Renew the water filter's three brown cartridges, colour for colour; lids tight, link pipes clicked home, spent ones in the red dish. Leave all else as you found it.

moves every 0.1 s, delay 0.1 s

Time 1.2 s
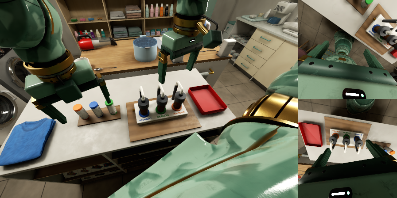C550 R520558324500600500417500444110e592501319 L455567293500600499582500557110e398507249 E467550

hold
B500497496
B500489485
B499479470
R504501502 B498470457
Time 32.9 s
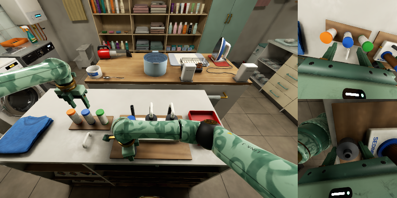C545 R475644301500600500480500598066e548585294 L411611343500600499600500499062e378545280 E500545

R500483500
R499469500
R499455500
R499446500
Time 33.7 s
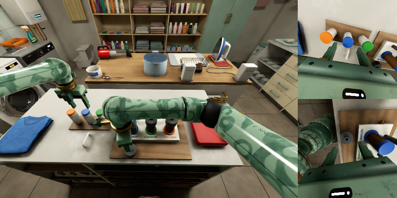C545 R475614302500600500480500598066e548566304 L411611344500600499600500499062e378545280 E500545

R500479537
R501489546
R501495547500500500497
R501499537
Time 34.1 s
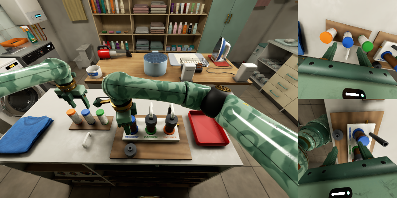C545 R475604316500600500480500598063e546558306 L411611343500600499600500499062e378545280 E500545

R501500524
R500500510
R500499503
hold
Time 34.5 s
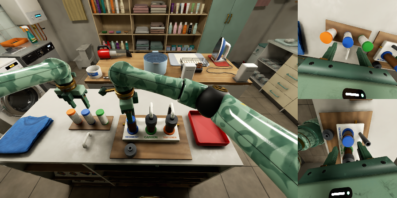C545 R475604328500600499480500598060e544558306 L411611343500600499600500499062e378545280 E500545

hold
R500505500 L501505500500500500497
R500511500 L501512500500500500496
R500519500 L502520499
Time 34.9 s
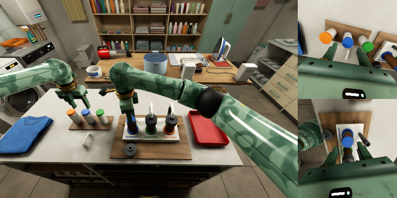C545 R475605328500600500480500598060e544558306 L411612344500600500600500499058e378545280 E500545

R500523500 L501524499e502507501
R500521500 L501522499
R501514500 L500515500
R501506499 L500507500
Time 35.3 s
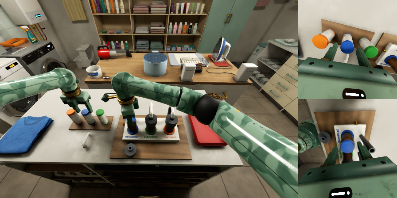C545 R475614328500600500480500598060e543564304 L411621343500600499600500499058e379548281 E500545

R501502499501500500460 L500502500500500500460
R500500499500500500460 L501499499500500500460
R500500500500500500460 L500499499500500500460
R500499500500500500490 L500499500501500500490
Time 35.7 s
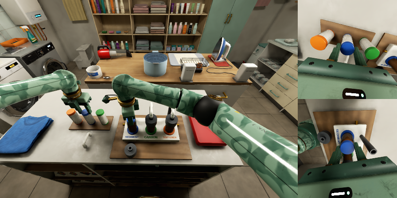C545 R475615328500600500480500598040e543565303 L411622343501600499600499499041e380549282 E500545

R500498500500500500490 L500498500501500500490
R500490499500500500490 L500491499500500500490
R500479499 L500481499
R500461500 L501466499
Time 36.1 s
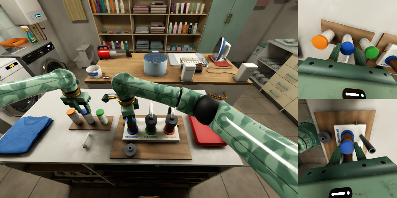C545 R475612328500600500480500598040e543564304 L411620343501600500600499499041e379549281 E500545

R500447500 L501452499
R501445498 L500443499
R503452494 L501442499
R511470481 L509452498
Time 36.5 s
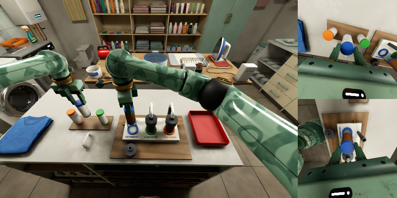C545 R475593328500600501479499598040e544552307 L411601343501600500600499499041e378541280 E500545

R521487467500501500500 L519466495
R533497460500502500500 L536482491
R541500461499504500500 L550493488
R551502474498509500500 L557500486
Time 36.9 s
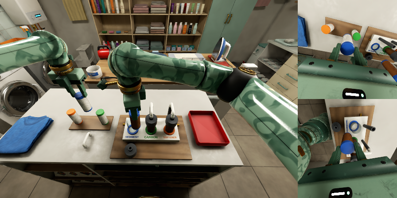C545 R485587315499600502481498598040e555546309 L422589341500600500600500499041e379534282 E500545

R560502489498513500500 L558501486500500499500
R565501497499516499500 L559500485
R567501498499516499500 L560500485
R565502499499516499500e560502477 L559500484
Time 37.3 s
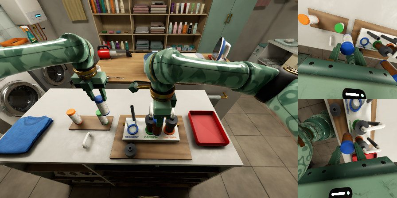C545 R510588310499600501500499600040e579544306 L446589335500600500600500499041e388532290 E500545

R564503502499516499500 L559501484
R561505510500515499500 L555500486
R556507519500513499500 L547500489
R551510530500512499500 L531502492
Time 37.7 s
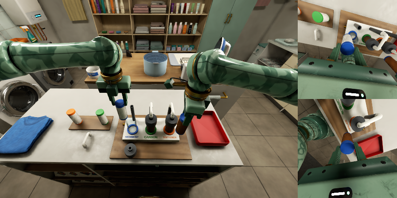C545 R535590314499600501522499598040e603545296 L469590330500600499600500499041e402529299 E500545

R546512540500511500500 L516504495
R542514545500511500500 L505503498
R541514547500510499500
R542514547501510499500
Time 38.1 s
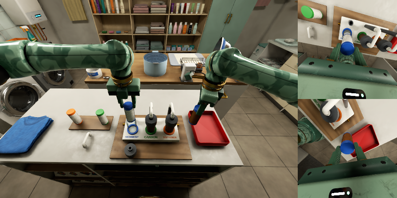C545 R554595331499600499537501593040e612550288 L476591328501600499600499499041e409529302 E500545

R542515547501510499500
R535522539501508499500
R526528529501506499500
R515529516
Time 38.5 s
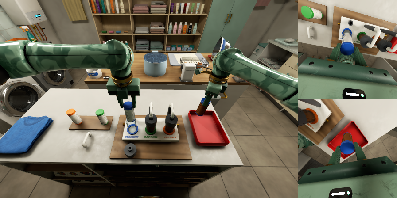C545 R569603349499600499549501587040e610554289 L476591328501600499600499499041e408529302 E500545

R505523506
R500513501
hold
R500500500
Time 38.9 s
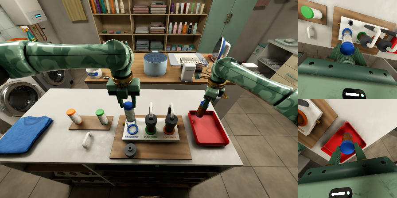C545 R572611352500600500550500587040e608559289 L476591328501600499600499499041e409529302 E500545

hold
R500499499500501500500 L500500499
R500499499 L499504499
L499508498
L499510498
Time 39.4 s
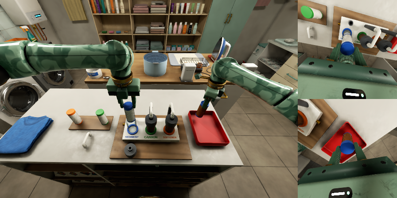C545 R572611352500600500551500586040e608559289 L476592328501600499600499499041e408529302 E500545

L499509499
L499506500
hold
hold
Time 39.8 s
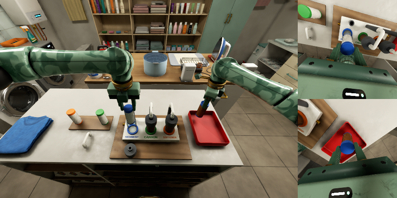C545 R572611352500600500551500586040e608559289 L476595328501600499600499499041e408532302 E500545

L500499499
L500500499
L500506499
R499500500 L500514500
R498505500 L500524500
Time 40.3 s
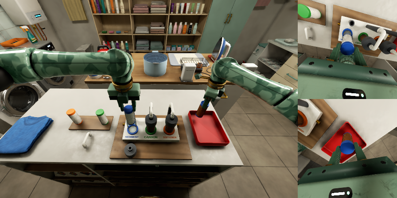C545 R572611352500600500551500586040e608559289 L475597328501600499600499499041e408532303 E500545

R497512500 L500532500
R498520500 L500535500
R499524499 L500533500
R500521499 L500525499
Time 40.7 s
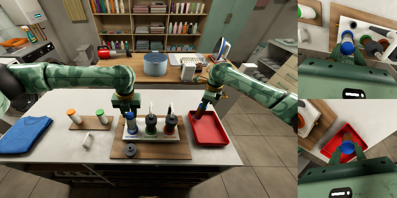C545 R571617352500600500551500586040e607562289 L476611328501600499600499499041e409540303 E500545

R500514499 L500516499
R500506499 L500507499
R500502499501500500513 L500502499501500500515
hold
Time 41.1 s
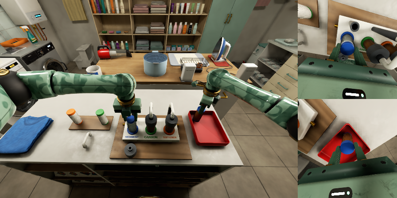C545 R571623352500600500551500586040e606565288 L476616328501600499600499499041e409545303 E500545

hold
R500499500 L500499500
R500497500 L500497500
R500489499 L499489500
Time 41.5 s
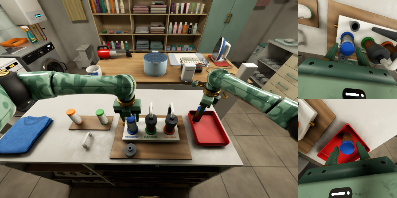C545 R571623352500600501551499586053e607565288 L476617328501600500600499499056e409545303 E500545

R498479499 L499478499
R491468496500498500500 L498463499
R482460491499496500503 L494452498500500500496
R468460483499493500500 L480458495
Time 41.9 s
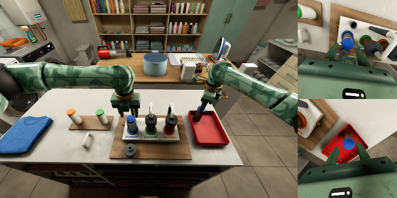C545 R569613351500600501549499587053e607562289 L475606328501600500600499499056e408539303 E500545

R455463477500490500500 L464471491499500500496
R447468474500489500500 L449489488
R445472473499489500500 L440503486500500500495
R444480472499488500500 L437515486
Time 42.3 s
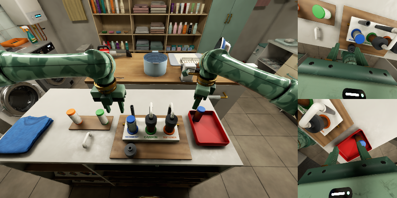C545 R551598341500600501537499593056e606554292 L459596324501600500600499499042e396532296 E500545

R442486471499487501504 L438521486499500501496
R441493470499487501500 L440525485
R440497469499487500504 L441528485499499501496
R440499469500487500500 L448533487
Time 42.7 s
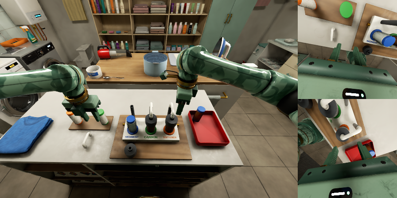C545 R527593329500600501519499598062e595550300 L434605318502600500600498499034e377538279 E500545

R439500469500487501500 L456538489500500501500
R440500470500487501500 L470544493
R441500470500487501503 L482548496
R441500470500487501500 L492541498
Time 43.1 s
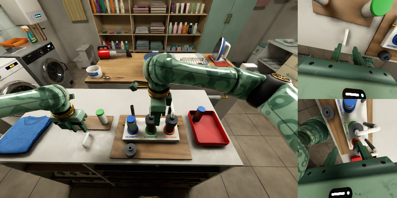C545 R502593316500600501501499600065e577549307 L418622314501600499600499499035e369545266 E500545

R443502470500488501500 L498529499
R451511474500489500500 L500514499
R462522479500491500500
R475538486500494501500
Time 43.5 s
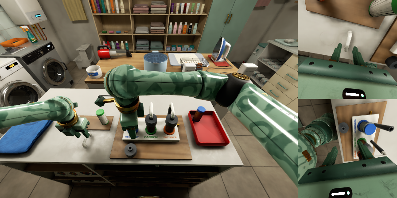C545 R481597304501600501484499599065e555550309 L417632314501600500600499499035e370550267 E500545

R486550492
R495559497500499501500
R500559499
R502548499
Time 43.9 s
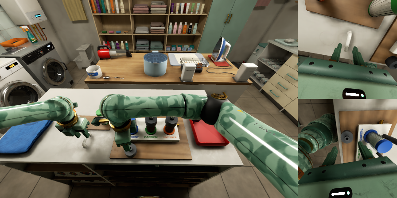C545 R475618301500600500480500598065e547565304 L417632314501600500600499499035e369550266 E500545

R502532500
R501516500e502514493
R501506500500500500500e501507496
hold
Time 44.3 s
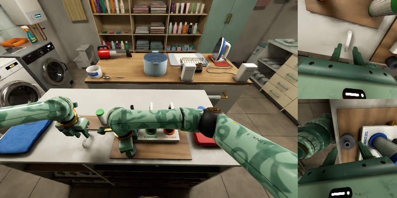C545 R475629301500600500480500598065e548576300 L417632314501600500600499499035e369550266 E500545

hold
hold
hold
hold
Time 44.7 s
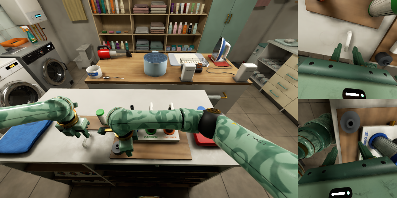C545 R475629301500600500480500598065e548576299 L417632314501600500600499499035e369550266 E500545

R492499501
R483498503
R478497503 L500500500
R480498503
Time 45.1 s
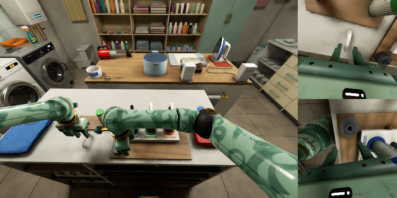C545 R470629302500600500480500598065e544576299 L417632314501600500600499499035e369550266 E500545

R488498502
hold
hold
hold
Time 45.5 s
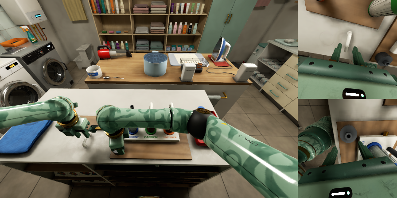C545 R466629303500600500480500598065e539575298 L417632314501600500600499499035e370550267 E500545

R493506501
R487512502
R484522502
R485528501
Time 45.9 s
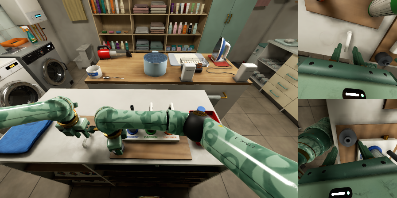C545 R463632304500600500480500598065e536576297 L417632314501600500600499499035e370550267 E500545

R491528500
R497523500
R500513500
R500504499501500501460
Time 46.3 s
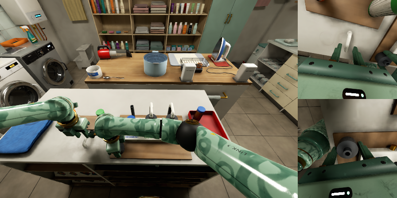C545 R460643304500600500480500598065e531581292 L417632314501600500600499499035e370550267 E500545

R500500499501500500460
R501500500500500500460
R501500500500500500490
R501498500500500500490
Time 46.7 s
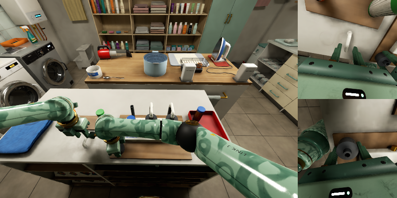C545 R459643304500600500480500598057e531581291 L417632314501600500600499499035e370550267 E500545

R500491500500500500490
R499481500
R499465500
R500450500
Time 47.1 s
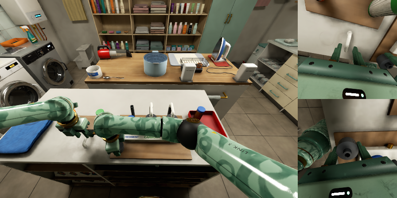C545 R459638304499600501480499598057e531580292 L417632314501600500600499499035e370550267 E500545

R500441500
R501441502
R506449509
R512461518499501500500
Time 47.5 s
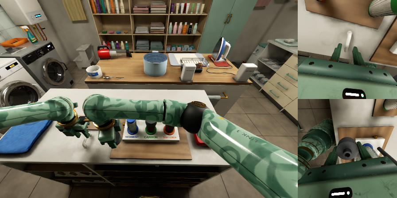C545 R460615305499600501480499598057e532568299 L417632314501600500600499499035e370550267 E500545

R521477531
R528491542500502500500
R530499544
R526502539
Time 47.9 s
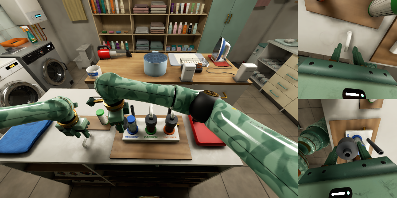C545 R469607319499600500482500598057e539561304 L417632314501600500600499499035e369550267 E500545

R517505525500498499500
R508507512500496499500
R503505504501496500500
hold
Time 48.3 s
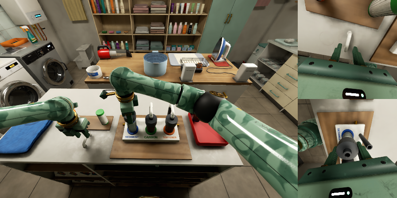C545 R475609328500600500478500598057e543562304 L417632314501600500600499499035e370550267 E500545

hold
hold
R500506499500495500500
R500513499500491500500
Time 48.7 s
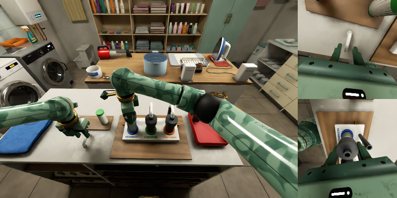C545 R475609328499600501477499597057e544563304 L417632314501600500600499499035e370550267 E500545

R500516499500493500500
R500515499
R500509499
R500503499500503500500
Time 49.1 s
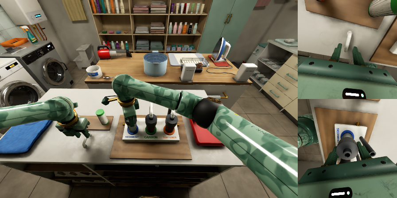C545 R475615328499600501469499595057e543567303 L417632314501600500600499499035e369550267 E500545

R500502499500517500500
R500502499500534500500
R500502499500549500500
R500502499500557500500
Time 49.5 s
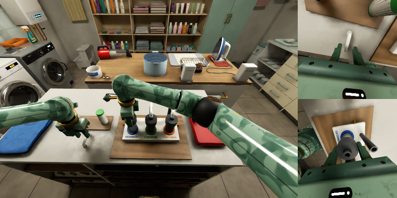C545 R475615328500600501501499600057e543566303 L417632314501600500600499499035e369550267 E500545

R500502499500561500500
R500502500501562501500
R500502500501563501500
R500501500501562500500
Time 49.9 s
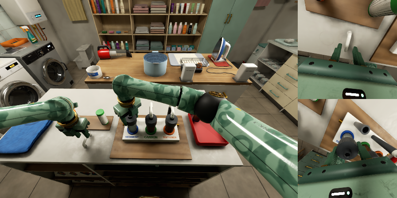C545 R475615328499600500577500564057e544563305 L417632314501600500600499499035e369550267 E500545

R500501500500563500500
R500501500501562500500
R500501500501563500500
R500501500501563500500
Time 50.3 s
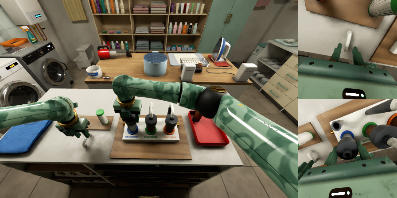C545 R475616328500600500598500480057e544559306 L417632314501600500600499499035e369550267 E500545

R500501500501563500500
R501501500501562500500
R501501500501562501500
R501501500501562500500
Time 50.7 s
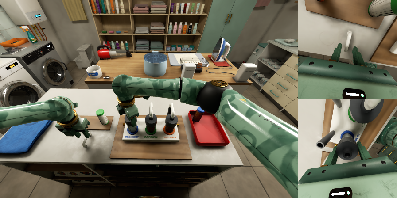C545 R475616328500600500545500411057e544554307 L417632314501600500600499499035e370550267 E500545

R501500500501562500500
R501500500501562500500
R501500500501562500500
R501500500501561500500
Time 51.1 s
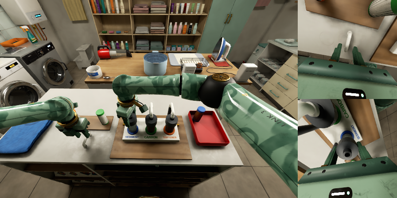C545 R475616328499600499458499409057e544549307 L417632314501600500600499499035e370550267 E500545

R501500500501561500500
R500500500501561500500
R500500500501561500500e493482500
R500499500501562500500
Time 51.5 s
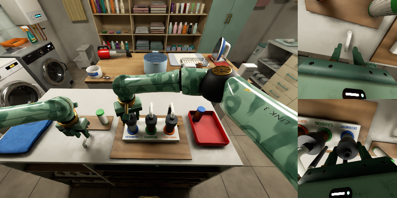C545 R475616328499600500403499475057e543544307 L417632314501600500600499499035e369550267 E500545

R500499500501562500500
R500499500501561500500
R500499500501562500500
R500499500501561500500
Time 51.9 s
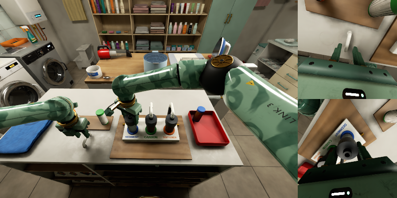C545 R475616328499600500420499560057e540537307 L417632314501600500600499499035e369550267 E500545

R500499500501554500500
R499498500501543500500e485477493
R500498500501525500500e486478493
hold
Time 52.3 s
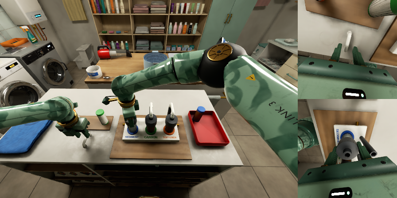C545 R475617328499600500479500598057e536530305 L417632314501600500600499499035e369550267 E500545

R500498501
R500498501501500500500
R499498501500500500511
hold
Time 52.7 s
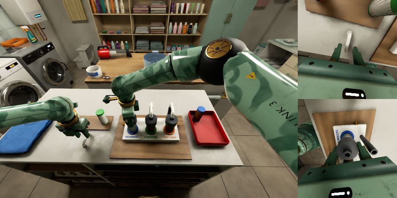C545 R475616328500600500482500598059e535527304 L417632314501600500600499499035e369550267 E500545

hold
R501500499
R501500499501497500500
R501500500501484500500
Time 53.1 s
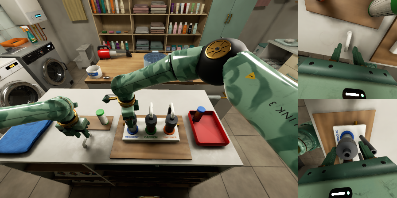C545 R475616328500600500482500598068e535528304 L417632314501600500600499499035e369550267 E500545

R500499500500467500500
R500500499500452499500e507510503
R500500499500443499500
R500500499500440499500
